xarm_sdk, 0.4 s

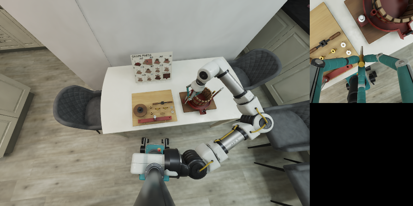R 491 -257 1053, 0 2 -100, -79 -61 -1, 10, tips 0 -11 200, 11 5 200, -10 6 200. Base. Camera 126 -6 1772, 39 2 -92, 4 -100 -1
arm.set_servo_cartesian([491.5, -257.0, 1052.8, -179.6, 0.9, -52.2])
arm.set_gripper_position(51)
arm.move_thumb(0.0, -11.4, 199.9)
arm.move_index(10.9, 5.0, 199.7)
arm.move_middle(-9.6, 6.0, 199.8)
base.move(0.0, 0.0, 0.0)

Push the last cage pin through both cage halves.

arm.set_servo_cartesian([564.6, -327.6, 1068.0, -179.9, 0.7, -52.2])
arm.set_gripper_position(0)
arm.move_thumb(0.0, -4.0, 197.5)
arm.move_index(2.4, -0.8, 196.3)
arm.move_middle(-2.9, 1.2, 197.1)
